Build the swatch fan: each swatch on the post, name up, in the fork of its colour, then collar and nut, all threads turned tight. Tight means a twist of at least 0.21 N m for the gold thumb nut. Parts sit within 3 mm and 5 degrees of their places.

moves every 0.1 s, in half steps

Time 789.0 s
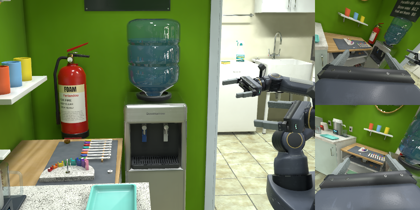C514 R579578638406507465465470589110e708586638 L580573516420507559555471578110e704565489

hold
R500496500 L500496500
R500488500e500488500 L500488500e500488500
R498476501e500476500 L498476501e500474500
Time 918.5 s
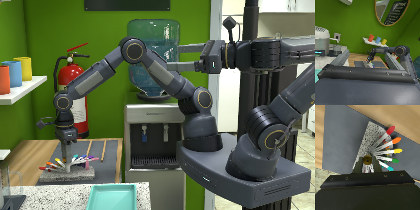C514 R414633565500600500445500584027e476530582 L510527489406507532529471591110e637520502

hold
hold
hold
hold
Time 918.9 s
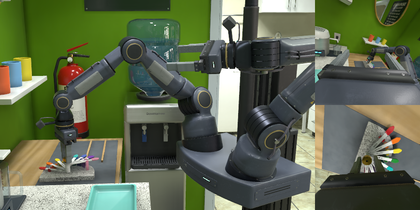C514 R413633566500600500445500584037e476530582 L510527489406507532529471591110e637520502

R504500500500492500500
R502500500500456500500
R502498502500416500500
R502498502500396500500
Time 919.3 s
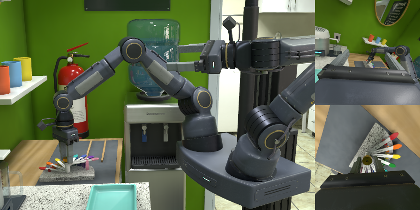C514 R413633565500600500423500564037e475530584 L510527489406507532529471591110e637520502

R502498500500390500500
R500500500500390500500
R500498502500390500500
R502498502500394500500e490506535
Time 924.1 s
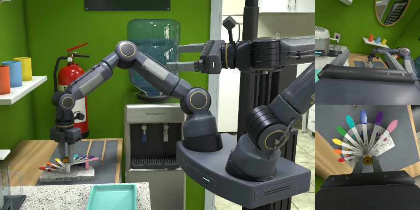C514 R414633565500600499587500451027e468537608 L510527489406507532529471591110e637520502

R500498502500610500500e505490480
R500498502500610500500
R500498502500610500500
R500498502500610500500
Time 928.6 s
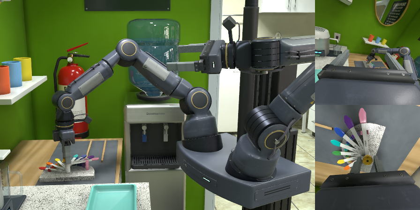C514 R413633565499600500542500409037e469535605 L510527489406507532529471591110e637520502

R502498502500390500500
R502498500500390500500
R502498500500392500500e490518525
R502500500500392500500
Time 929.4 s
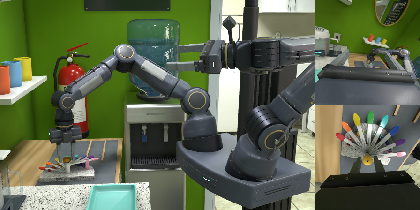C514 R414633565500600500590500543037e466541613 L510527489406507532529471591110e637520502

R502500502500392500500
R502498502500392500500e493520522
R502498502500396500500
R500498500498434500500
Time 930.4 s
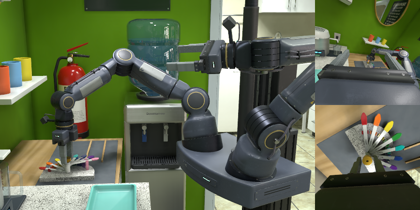C514 R413633565500600500524500597037e464546618 L510527490406507532529471591110e637520502

hold
hold
hold
hold
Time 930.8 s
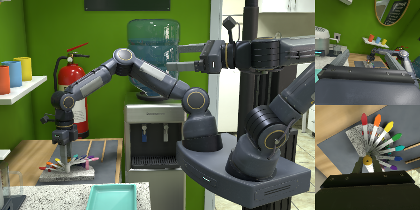C514 R413633565500600500524500597027e464546618 L510527489406507532529471591110e637520502

hold
hold
R502498502500544500500
R502498502500588498500
R502498500500608498500
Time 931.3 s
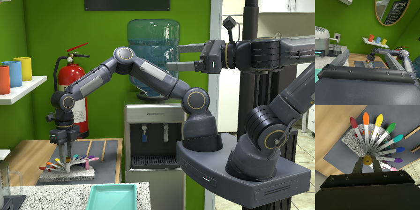C514 R413633565500600500560500580027e465544616 L510527489406507532529471591110e637520502

R502498500500608500500
R502498500500608500500
R502498500500610500500e505488484
R502498500500610500500
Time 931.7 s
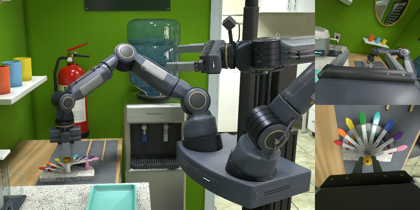C514 R414633565500600500597500524027e466540613 L510527489406507532529471591110e637520502

R502498500500608500500
R502498500500610500500
R500498500500608500500
R500498500500610500500
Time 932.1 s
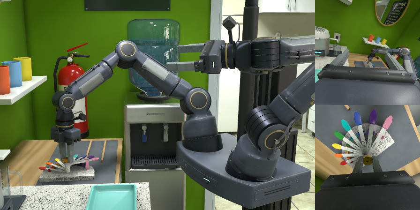C514 R414633565500600500580500440027e468537608 L510527489406507532529471591110e637520502

R500498500500608500500
R500498500500610500500e505490482
R500498500500608500500
R500498500500610500500
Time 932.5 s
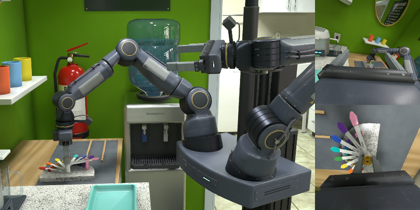C514 R414633565499600500514500401027e469535604 L510527489406507532529471591110e637520502

R500498502500608500500
R500498502500608500500
R500498502500608500500
R500498502500610500500
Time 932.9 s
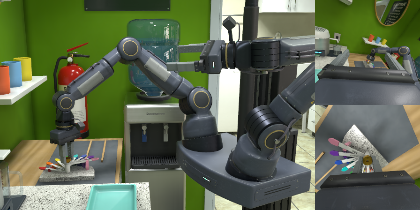C514 R414633565500600500440500420027e471532598 L510527489406507532529471591110e637520502

R500498502500610500500
R500498502500610500500
R500498502500608500500
R500498502500610500500e508496475
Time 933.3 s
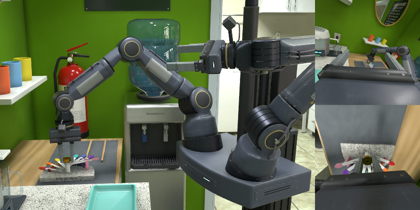C514 R414634565500600500401500486027e473531592 L510527489406507532529471591110e637520502

R500498502500608500500
R500498502500608500500
R500498502500610500500
R502498502502610500500
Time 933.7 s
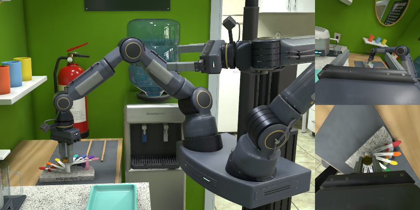C514 R414634565500600500420500560027e475530586 L510527489406507532529471591110e637520502

R502498502502602500500
R502498502500564500500
hold
hold
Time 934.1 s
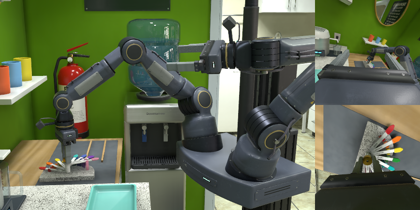C514 R413634565500600500449500586027e476530581 L510527489406507532529471591110e637520502

R502498502500500500500
R502498502500500500510
hold
hold
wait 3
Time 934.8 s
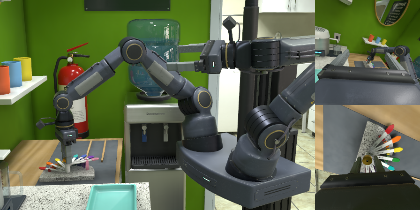C514 R414633565500600500449500586037e476530582 L510527489406507532529471591110e637520502

R502500500500492500500
R502500502500456500500
R500498502500418500500e490502529
R500498502500396500500
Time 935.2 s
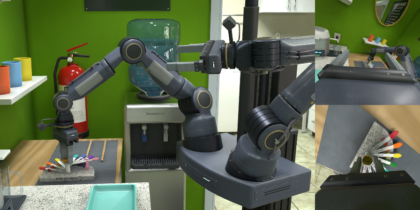C514 R414634565500600500426500567037e475530584 L510527489406507532529471591110e637520502

R500498500500390500500
R502498502500392500500
R502498502500392500500
R502498502500392500500
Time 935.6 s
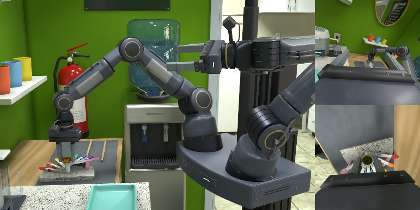C514 R414633565500600501400500494037e473531590 L510527489406507532529471591110e637520502

R502500500500392500500
R502500500498392500500e488508535
R502500500498394500500
R500498502500390500500
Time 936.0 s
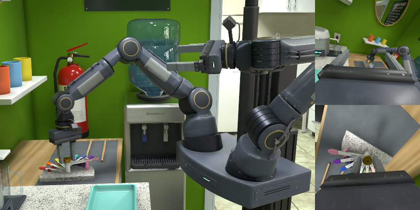C514 R414634565500600500426500433037e471532597 L510527489406507532529471591110e637520502

R500498502500390500500
R500498502500392500500
R502498500500392500500
R502498500500392500500
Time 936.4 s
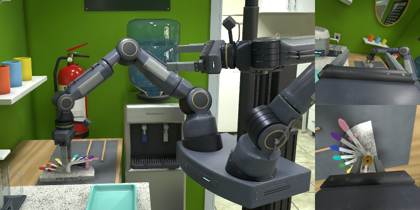C514 R413633565500600500505500400037e470534602 L510527489406507532529471591110e637520502

R502500500500390500500
R502500502500392500500e490516529
R502498500500390500500
R502498502500390500500
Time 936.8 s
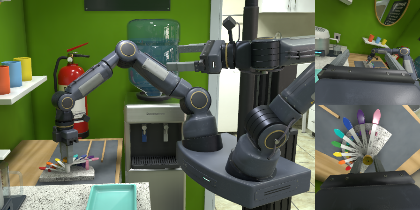C514 R413634565500600500575500433037e468537608 L510527489406507532529471591110e637520502

R502498500500392500500
R502500500500392500500
R502498500500392500500
R502498502500392500500
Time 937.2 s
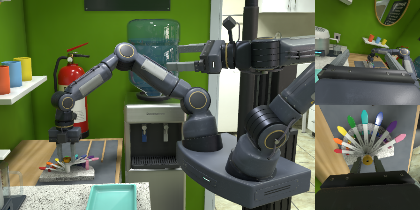C514 R414634565500600500600500505037e466540611 L510527489406507532529471591110e637520502

R502498502500392500500e492520525
R502500500500392500500
R500500500500390500500
R500498500498394500500
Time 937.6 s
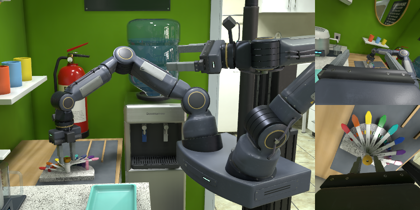C514 R414634565500600500566499575037e464544616 L510527490406507532529471591110e637520502

R502498502498400500500
R502500502500436500500
hold
R502498500500496500500
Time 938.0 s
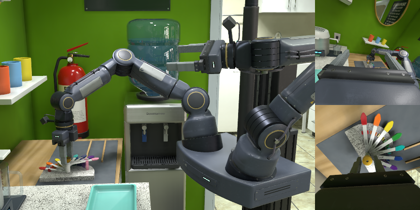C514 R414634565501600500524500597037e464546617 L510527490406507532529471591110e637520502

hold
R502498502500500502463
hold
hold
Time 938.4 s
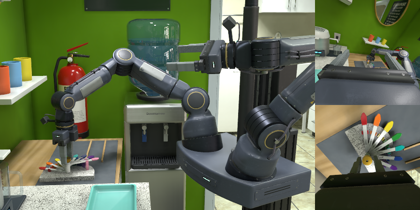C514 R414634565500600500524500597036e464545618 L510527490406507532529471591110e637520502

hold
hold
hold
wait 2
R502498502500544500500
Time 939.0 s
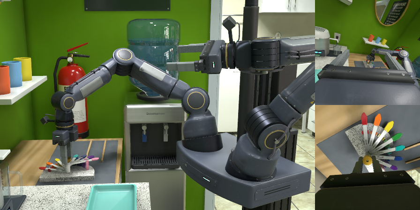C514 R414634565500600500527500596027e464545618 L510527489406507532529471591110e637520502

R502498502500588500500
R502498502500608500500
R502498502500612500500e505488486
R500498502500612500500
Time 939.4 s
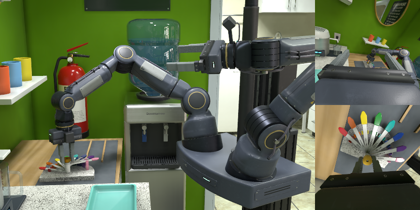C514 R414634565500600500586500551027e465542615 L510528489406507532529471591110e637520502

R500498502500610500500
R500498502500612500500
R502498502500610500500
R502498502500612500500
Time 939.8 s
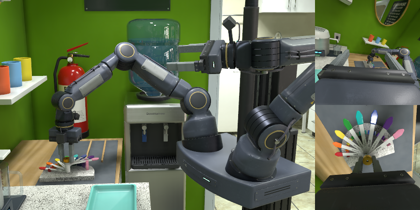C514 R414634565500600500596500474027e467539610 L510527489406507532529471591110e637520502

R502498502500610500500
R502498502500610500500
R502498502500610500500e505490482
R502498502500610500500
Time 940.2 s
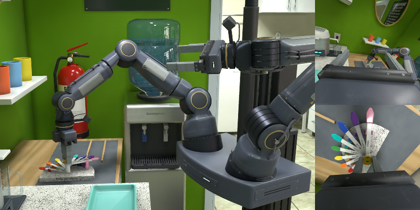C514 R414634565500600500548500412027e468536606 L510527489406507532529471591110e637520502

R502498502500608500500
R502498502500608500500
R502498502500610500500
R502498502500610500500
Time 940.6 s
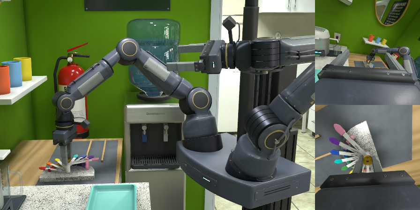C514 R414634565500600500472500404027e470534601 L510527489406507532529471591110e637520502

R502498502500612500500
R502498502500610500500
R502498502500608500500
R502498502500610500500e506496476
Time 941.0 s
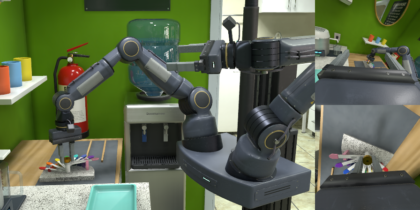C514 R414634565500600500412500453027e472532595 L510527489406507532529471591110e637520502

R500498502500608500500
R500498502500610500500
R500498502500608500500
R500498502500584500500
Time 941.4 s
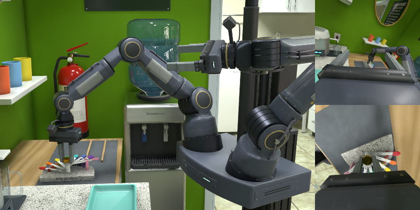C514 R414634565500600500403500526027e474531589 L510527489406507532529471591110e637520502

R500498502500560500500
R500498502500536500500
R500498502500522500500
hold
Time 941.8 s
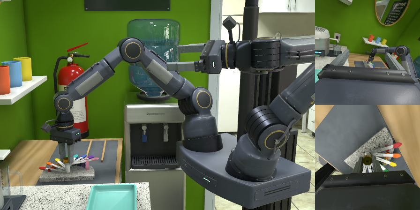C514 R414634565500600500411500546027e474531587 L510527489406507532529471591110e637520502

hold
R500498502500504500517
hold
hold
hold
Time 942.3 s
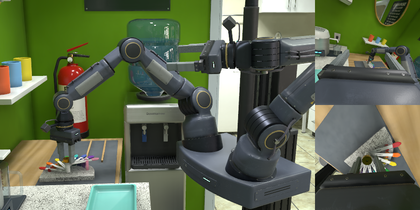C514 R413634566500600500412500547044e474531587 L510527489406507532529471591110e637520502

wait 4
R502498500
hold
R502498498
hold
